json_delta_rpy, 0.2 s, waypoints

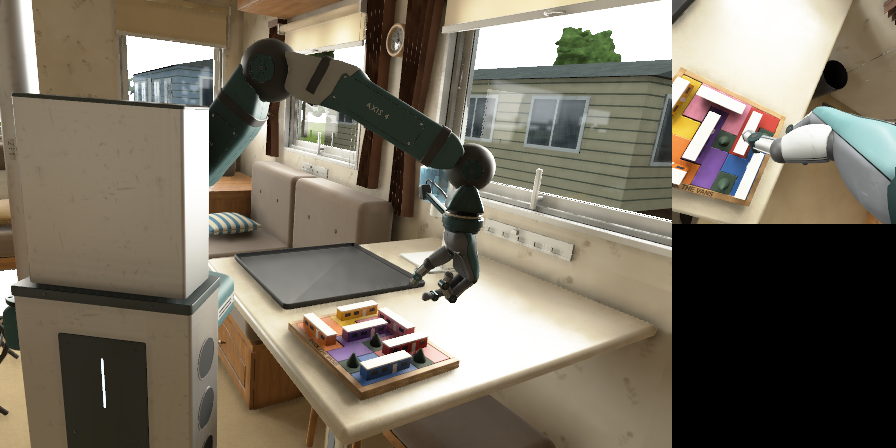R 23 -481 143, -21 56 -80, 27 -75 -60, 0, tips 69 36 113, 21 41 116, 5 40 64. Base. Camera -710 -370 449, 97 8 -25, 10 -99 7

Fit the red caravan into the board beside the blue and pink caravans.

{"arm": {"position": {"x": 0.2, "y": 1.0, "z": 0.7}, "rotation": {"roll": 0.1, "pitch": 0.0, "yaw": 0.0}, "thumb": {"thumb_x": -12.1, "thumb_y": -4.9, "thumb_z": 5.0}, "index": {"index_x": 1.0, "index_y": 15.9, "index_z": 4.4}, "middle": {"middle_x": 0.0, "middle_y": 1.5, "middle_z": 17.0}}, "base": {"forward": 1.1, "left": 0.0, "turn_left": 0.0}}
